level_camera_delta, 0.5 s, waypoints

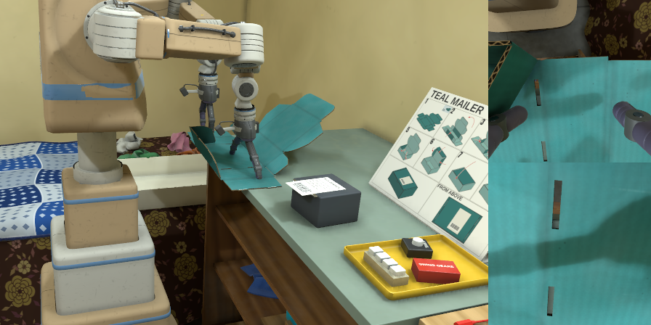R 30 520 1394, 5 100 3, -37 0 93, 126, tips 0 -102 126, 0 102 129. L -94 472 1599, 0 100 0, -32 0 95, 75, tips 0 46 146, 0 -45 147. Base. Camera 1336, 2 34 94, 100 -5 0

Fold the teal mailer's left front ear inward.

R498508496496499499500t500503501i500489508 L480513455500500500501t500499500i500499499 B500500500
